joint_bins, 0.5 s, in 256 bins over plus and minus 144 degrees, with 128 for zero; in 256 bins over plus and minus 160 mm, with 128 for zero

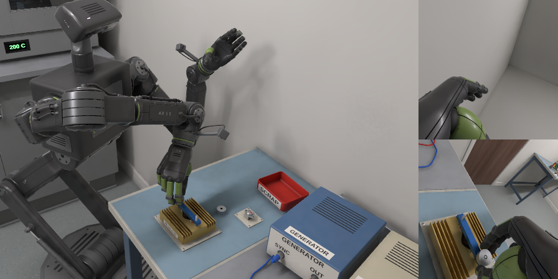R joints 122 19 -119 100 100 -103 152, 458 -156 71, 1 0 -100, 12 -99 0, 24, tips 15 27 124, 24 65 126, 7 66 126, -10 40 66, -21 39 59. L joints 35 15 1 138 32 -36 70, 418 146 392, 45 -83 33, -48 -53 -69, 96, tips 15 12 123, 21 -106 124, 4 -106 125, -13 -107 122, -28 -104 102. Torso joints 296. Base. Camera 861 -874 756, -35 78 -52, 90 44 5

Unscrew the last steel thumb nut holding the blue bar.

130 132 128 137 119 134 115 8 130 143 123 126 121 125 127 121 125 128 128 125 129 128 126 128 128 128 128 128 128 128 255 128 128 128 128 128 128 128 128 128 128 128 128 128 128 128 129 128 128 128
